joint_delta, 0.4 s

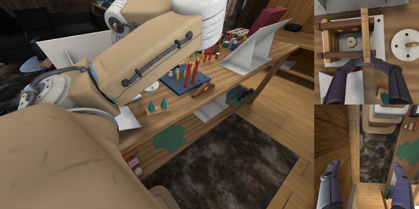R joints 143 19 -108 99 -83 45 76, 367 -178 211, 0 0 -100, 0 100 0, 126, tips 0 -74 146, 0 74 147. L joints 117 -11 86 131 63 12 -41, 236 552 94, -5 34 -94, 100 -5 -7, 11, tips 0 15 145, 0 -13 144. Torso joints 347. Base. Head 55 45. Camera 86 67 444, 40 58 -71, 82 -57 0

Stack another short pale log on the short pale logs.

Ri500500500 L493502506502499488501489t500477488i500531482 B500500500
